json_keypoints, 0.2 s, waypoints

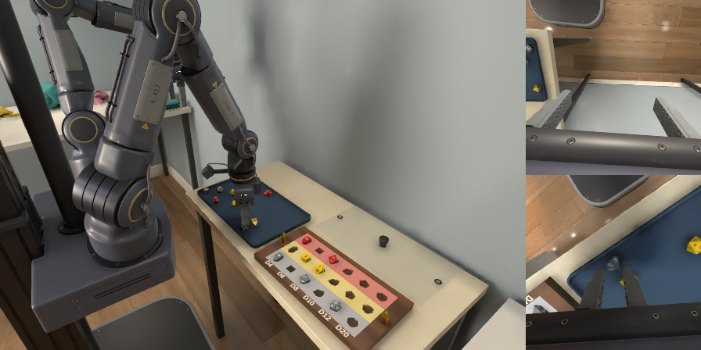R 357 -164 832, 0 0 -100, 44 90 0, 24. L 371 330 1038, 0 0 -100, 0 100 0, 110. Base. Camera 32 -793 1363, 46 74 -49, 84 -53 -2
{"right": {"points": [356.9, -163.3, 951.6, 347.4, -183.6, 831.6, 366.8, -143.6, 831.6]}, "left": {"points": [371.2, 329.7, 1158.5, 371.0, 394.7, 1038.5, 371.0, 264.7, 1038.5]}, "base": [0.0, 0.0, 0.000]}

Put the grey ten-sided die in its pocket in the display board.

{"right": {"points": [356.7, -162.9, 933.1, 347.2, -183.1, 813.1, 366.6, -143.0, 813.1]}, "left": {"points": [371.3, 329.6, 1158.5, 371.1, 394.7, 1038.5, 371.1, 264.7, 1038.4]}, "base": [0.0, 0.1, 0.000]}
